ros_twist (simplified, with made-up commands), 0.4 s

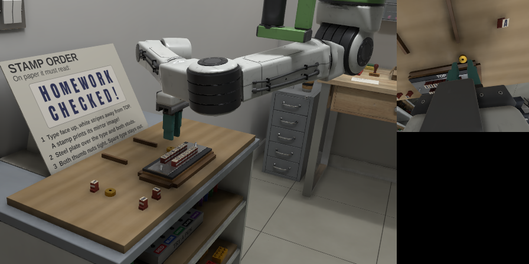R 723 88 73, 0 0 -100, -1 -100 0, 23. Base. Camera 184 1010 487, 42 -84 -35, -88 -47 7

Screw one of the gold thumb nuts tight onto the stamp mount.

twist: {linear: {x: 0.000, y: -0.001, z: -0.010}, angular: {x: 0.00, y: 0.00, z: 0.00}}
gripper: {position: 0.031}
cmd_vel: {linear: {x: 0.000, y: 0.000}, angular: {z: 0.000}}
